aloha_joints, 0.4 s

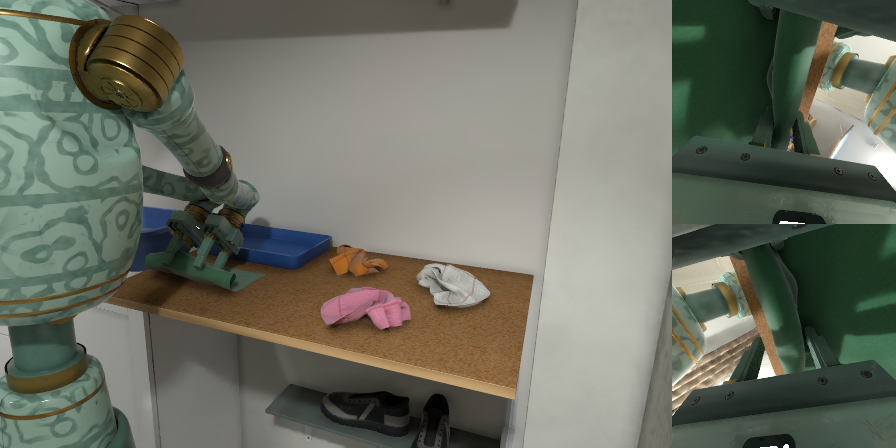R joints 52 -15 -24 21 148 148 55, 377 -45 40, -71 0 -71, 71 0 -71, 58. L joints 54 -5 -60 30 123 -141 -3, 374 61 39, -71 0 -71, -71 1 71, 25. Torso joints 459. Base. Camera -486 -799 440, 87 42 -25, 43 -90 1
[0.941, -0.087, -1.056, 0.531, 2.141, -2.467, -0.044, 0.22, 0.909, -0.263, -0.427, 0.360, 2.585, 2.579, 0.954, 0.53, 0.459, 0.000, 0.000, 0.000]

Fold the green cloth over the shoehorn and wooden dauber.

[0.941, -0.086, -1.055, 0.533, 2.142, -2.468, -0.043, 0.21, 0.782, -0.173, -0.552, 0.716, 2.525, 2.769, 0.915, 0.53, 0.459, 0.000, 0.000, 0.000]
